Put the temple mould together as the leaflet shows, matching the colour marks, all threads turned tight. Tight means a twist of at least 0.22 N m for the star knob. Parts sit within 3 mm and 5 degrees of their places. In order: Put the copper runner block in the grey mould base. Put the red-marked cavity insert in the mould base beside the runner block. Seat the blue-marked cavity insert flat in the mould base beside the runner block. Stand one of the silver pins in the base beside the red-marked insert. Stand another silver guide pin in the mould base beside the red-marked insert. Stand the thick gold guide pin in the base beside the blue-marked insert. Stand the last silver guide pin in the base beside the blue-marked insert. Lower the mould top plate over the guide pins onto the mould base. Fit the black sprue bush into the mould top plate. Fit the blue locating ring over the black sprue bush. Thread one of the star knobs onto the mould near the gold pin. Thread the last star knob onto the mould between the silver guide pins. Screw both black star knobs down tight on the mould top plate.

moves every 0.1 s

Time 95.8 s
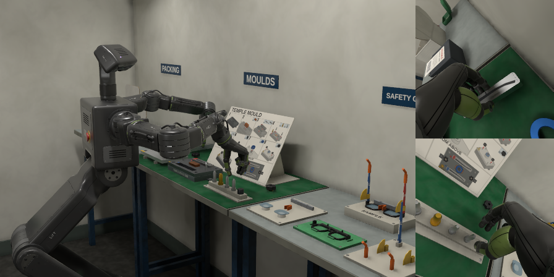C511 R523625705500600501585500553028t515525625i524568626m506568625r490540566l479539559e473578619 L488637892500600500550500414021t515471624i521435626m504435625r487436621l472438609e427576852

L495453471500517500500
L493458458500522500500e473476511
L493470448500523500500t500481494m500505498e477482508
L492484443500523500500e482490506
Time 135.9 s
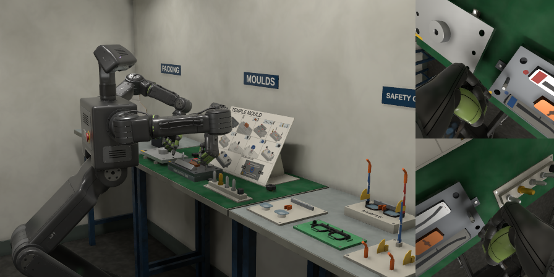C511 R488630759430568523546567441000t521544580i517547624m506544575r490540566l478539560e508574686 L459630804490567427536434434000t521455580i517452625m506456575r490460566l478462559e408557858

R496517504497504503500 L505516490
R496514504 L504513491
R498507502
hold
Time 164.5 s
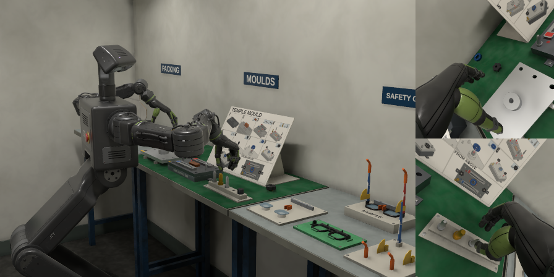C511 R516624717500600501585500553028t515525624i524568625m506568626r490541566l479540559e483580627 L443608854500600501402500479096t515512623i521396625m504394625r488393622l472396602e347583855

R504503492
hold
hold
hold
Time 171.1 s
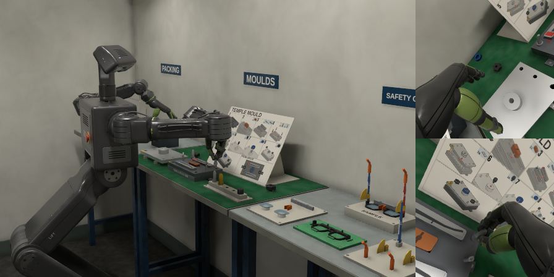C511 R505627771503600506584494553000t515539624i524558626m506550624r490543556l478542551e508578680 L443608854500600501402500479096t515512623i521396625m504394625r488393622l472396602e347582856

R501503499
R502502499
R501502499
R501502498
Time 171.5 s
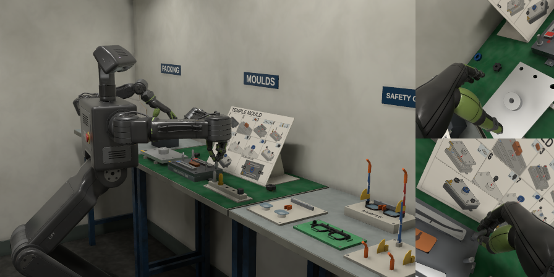C511 R506629771503600506584495553000t515539624i524558626m506550624r490543556l478542551e508579680 L443608854500600501402500479096t515512623i521396625m504394625r488393622l472396602e347582856

R500502498
R500502499
R499503499
R499504499
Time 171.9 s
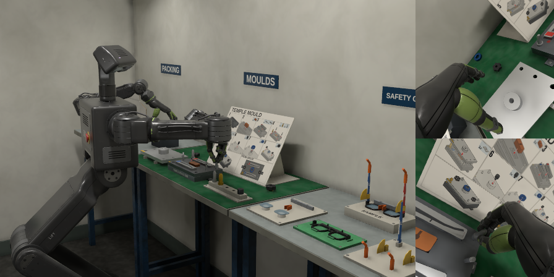C511 R506630770503600506584495553000t515539624i524558626m506550624r490543556l478542551e508580680 L443608854500600501402500479096t515512623i521396625m504394625r488393622l472396602e347582856

R499504499
R500504499
hold
hold
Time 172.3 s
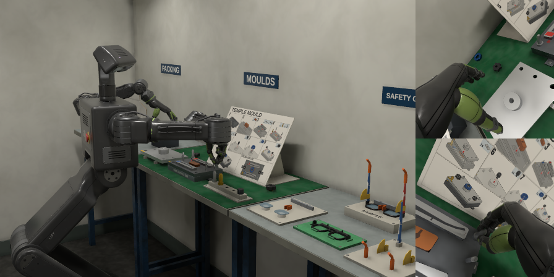C511 R506632770503600506584494553000t514539624i524558626m506550624r490543556l478542551e508581680 L443608854500600501402500479096t515512623i521396625m504394625r488393622l472396602e347582856

hold
hold
Rt502507498i499491497
Rt501503499i499496499m500501500
Rt500499500i500501500
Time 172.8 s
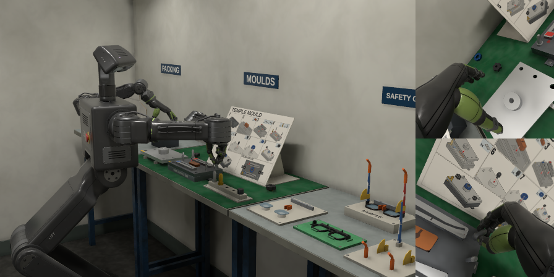C511 R506632770503600506584494553001t515538624i524558626m506550624r490543556l478542551e508581680 L443608854500600501402500479096t515512623i521396625m504394625r488393622l472396602e347582856

Rt500497500i499503500m500503500
Rt500495500i500505500m500506501
Rt500488500i500511499m500518501r500498503l501498502
Rt500490500i500508499m500517501r500497504l501497503
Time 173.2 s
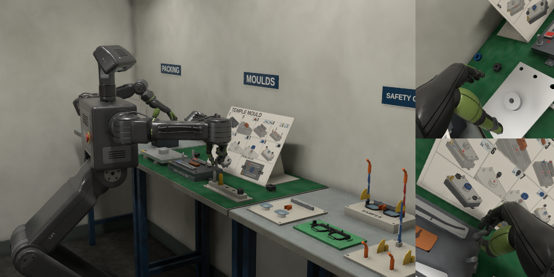C511 R506632770503600506584495553018t514530624i524566626m506561625r490542557l478541552e508581680 L443608854500600501402500479096t515512623i521396625m504394625r488393622l472396602e347583856

Ri500504499m500511500r500498507l501498505
R499499499m500503500
Rt501500500i500499500r500499503l500500503
Rr500500502
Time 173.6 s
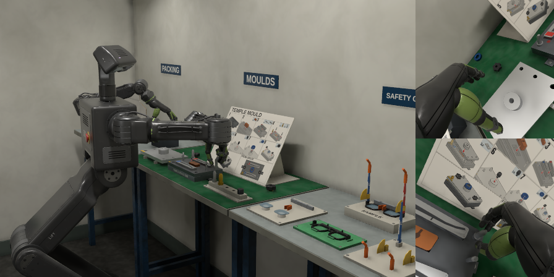C511 R506632770503600506584495553027t514526624i524568625m506568625r490540563l479539556e508581680 L443608854500600501402500479096t515512623i521396625m504394625r488393622l472396602e347582856

R500489498r500500502l500500502
R500477495t500499500i500501500r500500502
R502477477499500501500r500500502l501500502
R504484455498500501500t500498500m500501500e493489455
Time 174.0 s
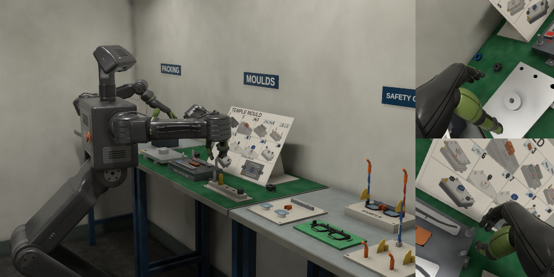C511 R506624764502600505585496553027t515526624i524569625m506568625r490540566l479539559e507577676 L443608854500600500402500479096t515512623i521396625m504394625r488393622l472396602e347582856

R506492440498500501500e486493442
R507497436498500501500t500498500i500501500m500502500e479498436
R506500438498500501500e473501438
R505500441497500501500i500501500
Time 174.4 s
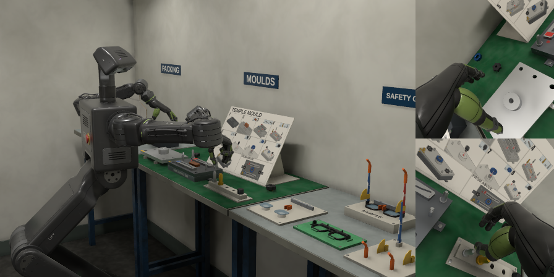C511 R510623737501600502585498553031t515524624i524569625m506570625r490540566l479539559e499576648 L443608854500600501402500479096t515512623i521396625m504394625r488393622l472396602e347583856

R504502453
R503506467498500501500
R502506483
hold
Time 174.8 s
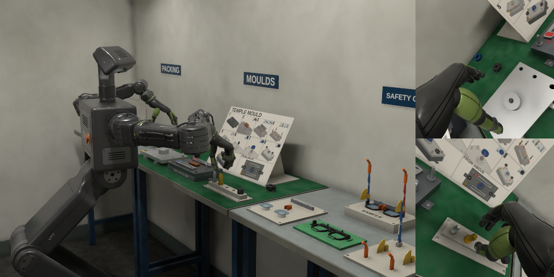C511 R511625724500600500585500553031t515524624i524570625m506570625r490540566l479539559e489578633 L443608854500600501402500479096t515512623i521396625m504394625r488393622l472396602e347583856

hold
hold
R500499499
hold
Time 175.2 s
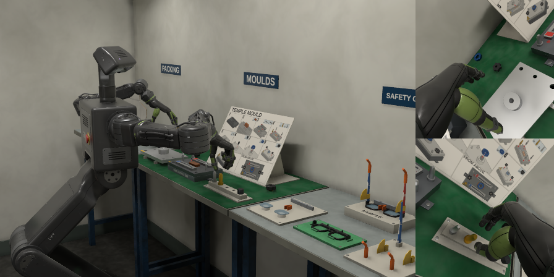C511 R511625724500600500585500553031t515524624i524570625m506570625r490540566l479539559e489578633 L443608854500600501402500479096t515512623i521396625m504394625r488393622l472396602e347583856

R500502499
R499511500
R499519500501500500500t500504500i500496500m500496500
R499521500
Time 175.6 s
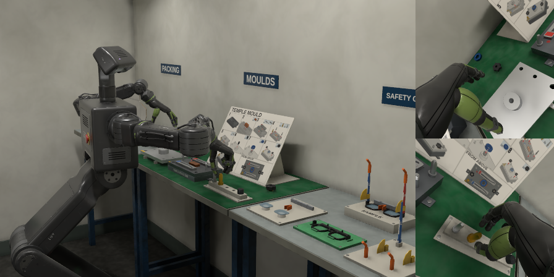C511 R510631724500600501585500553028t515525624i524568625m506568625r490540566l479539559e489580633 L443608854500600501402500479096t515512623i521396625m504394625r488393622l472396602e347583856

R500518499i500496500
R500510500t500503500i500496500m500496500
Rt500503500i500496500m500496500
Ri500496500
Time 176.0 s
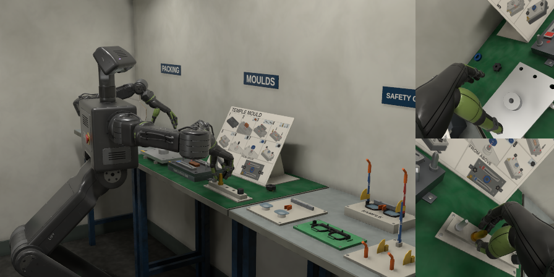C511 R510635725500600501585500553019t515529624i524563625m506563625r490540566l479539559e489582633 L443608854500600501402500479096t515512623i521396625m504394625r488393622l472396602e347583856

Rt500503500i500496500m500496500
Rt500503500i500496500m500496500
Rt500503500i500496500m500496500
Rt500503500i500496500m500496500
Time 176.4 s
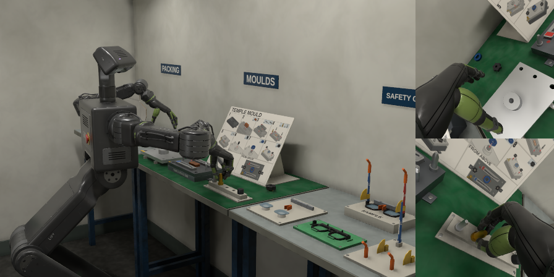C511 R510635725500600501585500553012t515532624i524560625m506559625r490540566l479539559e489582633 L443608854500600501402500479096t515512623i521396625m504394625r488393622l472396602e347583856

Rt500503500i499500500m500496500
Rt500499500m500496500
R500500499i500501500m500496500
Rt500501500i500499500m500501500
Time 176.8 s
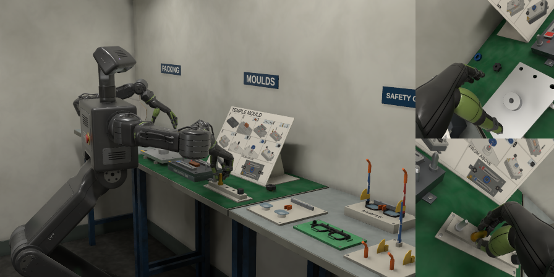C511 R510635724500600501585500553011t515531624i524560626m506555625r490540566l479539559e489582633 L443608854500600501402500479096t515512623i521396625m504394625r488393622l472396602e347583856

Rt500507499i500496499m500499499r500500499
Rt501510498i499495499m500498499r500500497l500500497
Rt501507498i499496499m500498499
Rt501507498i499495498m500497499r500500497
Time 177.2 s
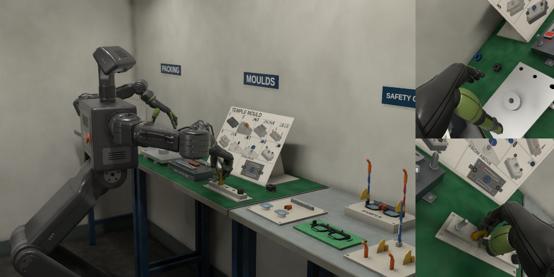C511 R510635724500600501585500553008t515534624i524559626m506555625r490540563l479539557e489582633 L443608854500600501402500479096t515512623i521396625m504394625r488393622l472396602e347583856

R500500500t501508498i499494498r500500497l501501498
Rt501509498m500497499l501501498
Rt501510497i499494498r500500497l501501498
Ri499493498m500496498r500500497l500500498
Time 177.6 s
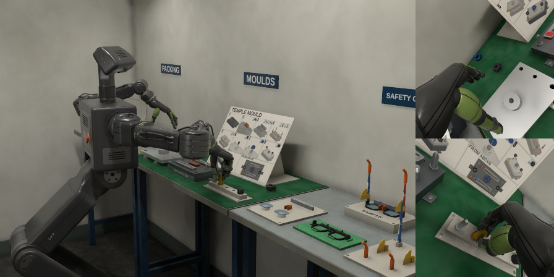C511 R510635725500600501585500553007t515534624i524559625m506554625r490540560l479540554e489582633 L443608854500600501402500479096t515512623i521396625m504394625r488393622l472396602e347583856

Rt501511497l500500498
Rr500501497l500500498
R500495500t502511497l500501498
R500487500
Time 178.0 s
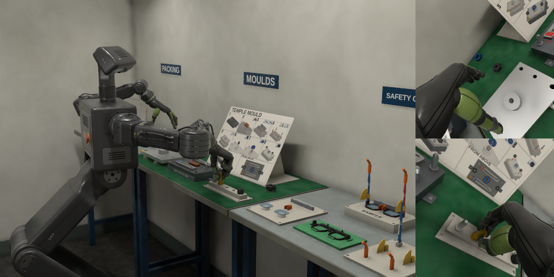C511 R510634725500600501585500553007t515535624i524559626m506554624r490541557l479540552e489582633 L443608854500600501402500479096t515512623i521396625m504394625r488393622l472396602e347583856

R500475500i498492497r500501499
R499465500
R493459509t502512496m500496498r499501499l500501499
R484459523t502514495i498491497m500495498r499501499e518476526
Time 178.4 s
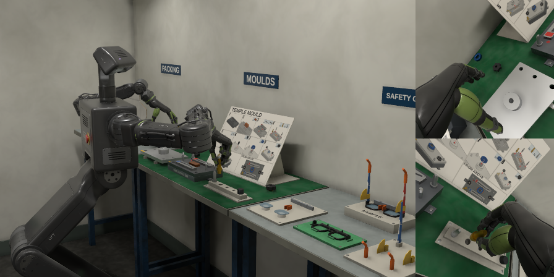C511 R508618728500600501585499553006t515535624i524559626m506554624r490542556l478541551e490577635 L443608854500600501402500479096t515512623i521396625m504394625r488393622l472396602e348583856

R474469538
R467485548r500501500
R465495553r500501500
R464498554500500499500
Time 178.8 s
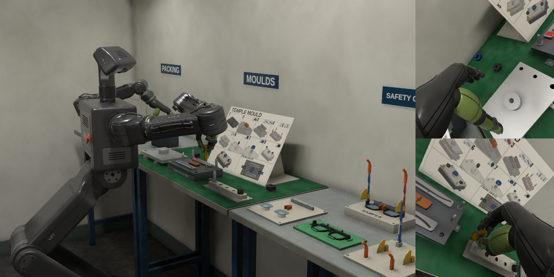C511 R494612749500600500585500553006t515535624i524559626m506554625r490543556l478542551e502568660 L443608854500600501402500479096t515512623i521396625m504394625r488393622l472396602e348583856

R463499554e514484580
R463499553e504485578
R463499553e496489576
R462500553e489492573
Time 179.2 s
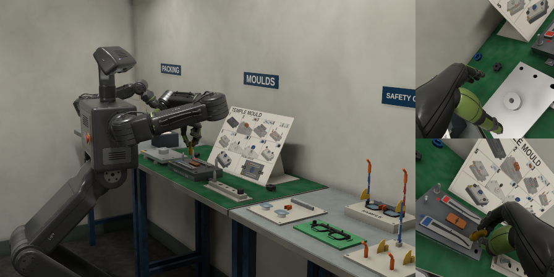C511 R477612773501600500585500553006t515535624i524559626m506554625r490543556l478542551e505562695 L443608854500600501402500479096t515512623i521396625m504394625r488393622l472396602e348583856

R463499552
R463500552
R465507549e473496557
R469518542e473501548
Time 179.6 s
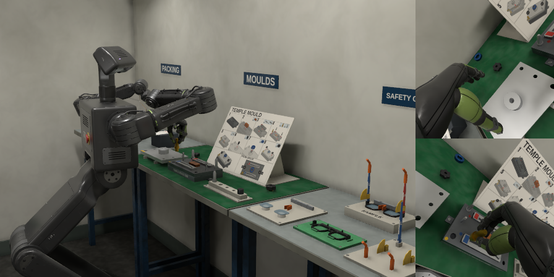C511 R461615795501600499585500553006t515535624i524559626m506554625r490543556l478542551e495560723 L443608854500600501402500479096t515512623i521396625m504394625r488393622l472396602e348583856

R480526528e481510534
R492529511e494516516
R500521500e500512505
R501509497e501506501
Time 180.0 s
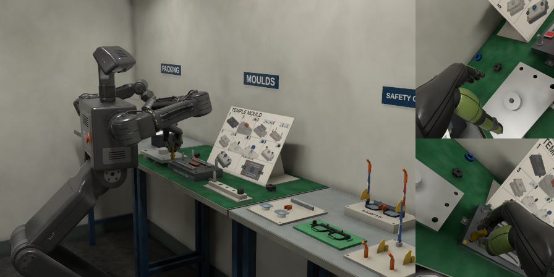C511 R457626800501600500585499553006t515535624i524559626m506554625r490543556l478542551e490565732 L443608854500600501402500479096t515512623i521396625m504394625r488393622l472396602e348583856

Re499500501
hold
hold
R500499499
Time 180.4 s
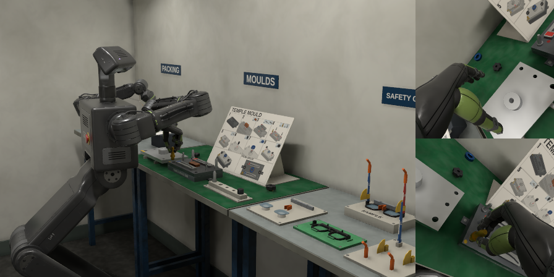C511 R457626800501600500585499553006t515535624i524559626m506554625r490543556l478542551e490565732 L443608854500600501402500479096t515512623i521396625m504394625r488393622l472396602e348583856

R500501498
R500502497e502510501
R501503497e503513500
R502503498e503513500
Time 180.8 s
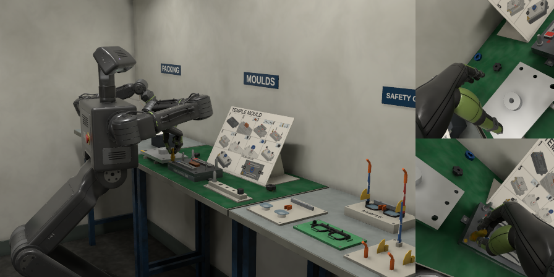C511 R457627800501600500585499553006t515535624i524559626m506554625r490543556l478542551e491568732 L443608854500600501402500479096t515512623i521396625m504394625r488393622l472396602e348583856

R502503498
R502501499
R501501499
R501501499
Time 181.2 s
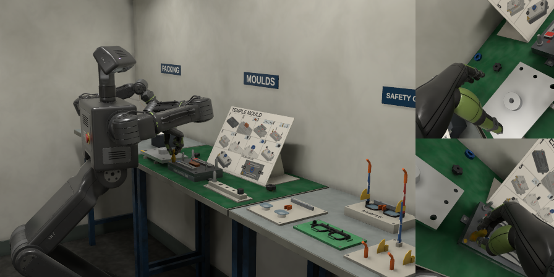C511 R458629799501600500585499553006t515535624i524559626m506554625r490543556l478542551e492570732 L443608854500600501402500479096t515512623i521396625m504394625r488393622l472396602e348583856

R500502499
R500503499
R500503499
R499504499
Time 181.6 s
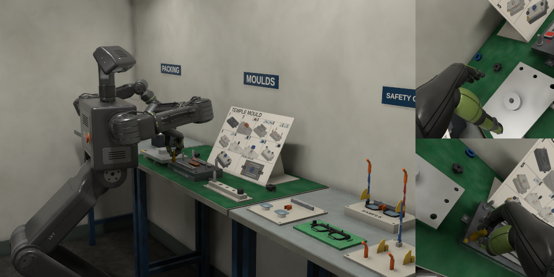C511 R458630799501600500585499553006t515535624i524559626m506554625r490543556l478542551e492571732 L443608854500600501402500479096t515512623i521396625m504394625r488393622l472396602e348583856

R499504499
R499504499e500510502
hold
hold
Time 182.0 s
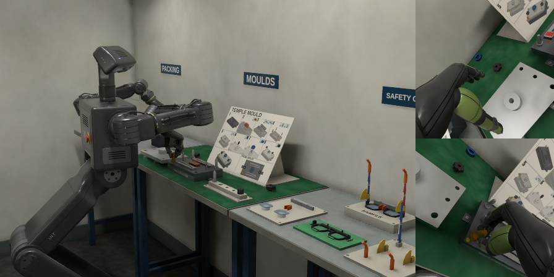C511 R458632799501600500585499553006t515535624i524559626m506554625r490543556l478542551e492574732 L443608854500600501402500479096t515512623i521396625m504394625r488393622l472396602e348583856

R500499499
hold
hold
hold
hold
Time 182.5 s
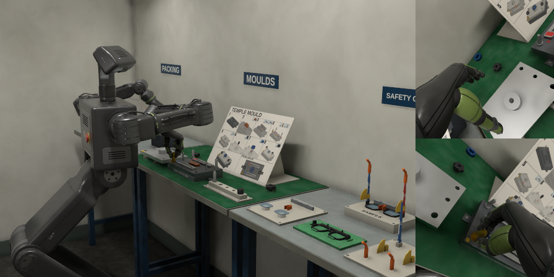C511 R458632799501600500585499553006t515535624i524559626m506554625r490543556l478542551e492574732 L443608854500600501402500479096t515512623i521396625m504394625r488393622l472396602e348583856

hold
Rt501511496i498491497m499496498
Rt501505499i499496499m500498499
Rt500499500i500501500m500501500
Rt500498500i500503500m501503500
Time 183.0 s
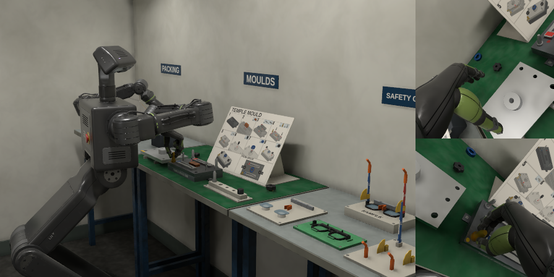C511 R458632799501600500585499553009t515533624i524560626m506554625r490543556l478542551e492574732 L443608854500600501402500479096t515512623i521396625m504394625r488393622l472396602e348583856

Rt500496500i500505500m500505500
Rt500489500i500511500m500516501r500499502l500499501
Ri500508500m500516501r500499504l501498505
Rt500495500m500510500r500497505l500498504
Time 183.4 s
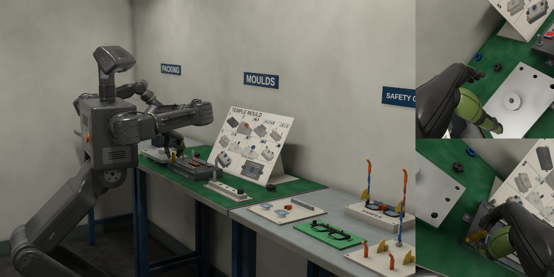C511 R458632799501600500585499553031t515524624i524570626m507569625r490542559l478540553e492574732 L443608854500600501402500479096t515512623i521396625m504394625r488393622l472396602e348583856

Rm500502500r500498506l501499506
Rr500500504
Rr500501504l501499504 Lt500496501i500502501m500503500r500503500l500502501
R500491498i500499500r500500502l500500502 L500505495t500483501i500512500m500512500r500512500l500509505
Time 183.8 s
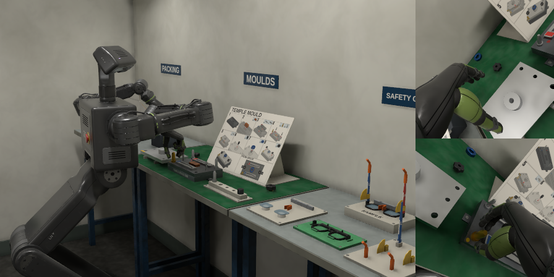C511 R458631799501600500585499553030t515524624i524570626m507569625r490541564l479539558e492574732 L443609854500600501402500479096t515510624i521397625m504395625r488395622l472397603e348583856

R501480497r500500502 L501513489500499500500m500513500r500512500l500508504
R509478486r500499501l500500501 L501523487500498500500t500487500i500511499m500512500r500512500l500506503
R520482470e518488469 L502530487500497500500i500504500r500505500l501508503
R529489458e524492455 L502529490t499497500i500505500m500505500r500505500
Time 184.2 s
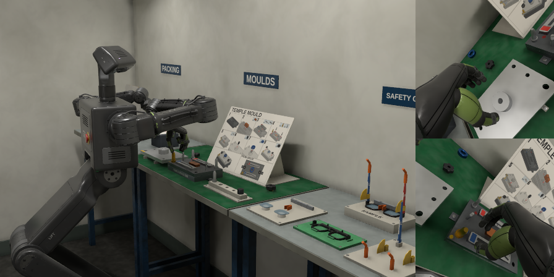C511 R462624793501600500585499553030t515524624i524569626m507569625r490540566l478539560e496570725 L444618850500600501403500476070t515494624i521410625m504409625r488408622l472406607e346583855

R533496452e524497447 L501524494500499500500m500505500r500505500l500503501
R534499451e522501441 L500514498t500494500i500503500m500501500l500502501
R533500451e517502438 L499505499t500499500m500502500
R533500451e511503435
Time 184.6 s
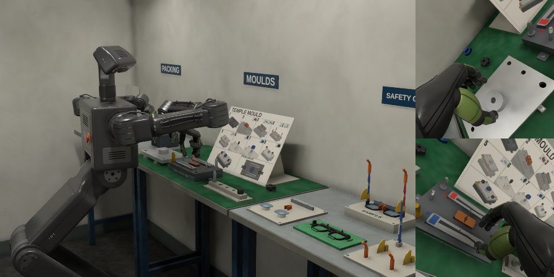C511 R479623770500600501585499553030t515524624i524569626m507569625r490540566l478539560e506569699 L444625848500600500403500475063t515491624i521414625m504412625r488413622l472411609e346583855

R533500451e505504432 Lt500502500
R534499451e498505429
R534499451t500501500m500499500e491505427 Lt500501500
R532500452e484506431
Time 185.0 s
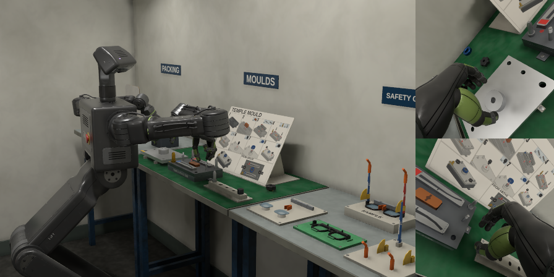C511 R495623749501600501585499553029t515525624i524569626m506569625r490540566l478539560e505572667 L444625848500600500403500475064t515492624i521414625m504413625r488413622l472411609e345584854

R531500454500500501500e478508435
R525503463e479509450
R517506475e484506469
R509506487
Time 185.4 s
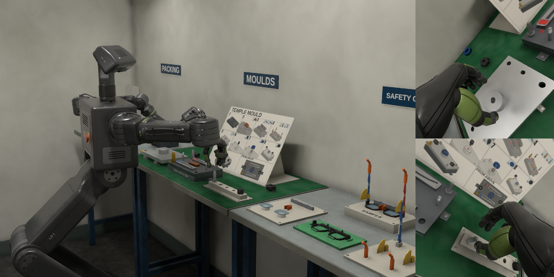C511 R504625735500600501584500554028t515525624i524569626m506568625r490540566l478539560e497575645 L444625848500600500403500475064t515492624i521414625m504413625r488413622l472411609e345583854

R504502495
hold
hold
R498510500
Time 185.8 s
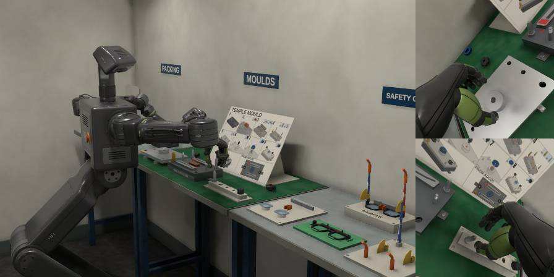C511 R505625734500600501585500553028t515525624i524569626m506568625r490540566l478539560e496575643 L444625848500600500403500475064t515492624i521414625m504413625r488413622l472411609e345583854

R497520500t500504500i500493500m500495500
R498522500
R499519499t500504500i500493499m500495500
R500511499t500504500i500493499m500495500
